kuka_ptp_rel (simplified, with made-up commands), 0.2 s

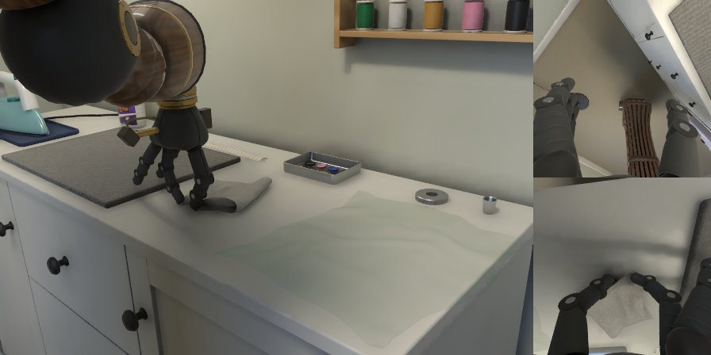R joints 19 9 70 9 -89 -47, 557 -318 19, 0 0 -100, 72 69 0, 23, tips 0 -21 145, 23 103 129, 0 20 146, -23 102 129. L joints 49 0 56 0 -106 90, 699 237 230, 0 0 -100, 0 -100 0, 126, tips 0 76 145, 23 -74 147, 0 -74 147, -23 -74 147. Torso joints 897. Camera -187 -429 314, 94 -2 -34, -4 -100 -4

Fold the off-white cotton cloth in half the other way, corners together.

R: PTP_REL {A1 -0.19, A2 0.20, A3 0.42, A4 0.19, A5 -0.16, A6 0.00}
R: GRIP(23.6)
L: PTP_REL {A1 -0.28, A2 -0.08, A3 0.71, A4 -0.05, A5 -0.35, A6 0.04}
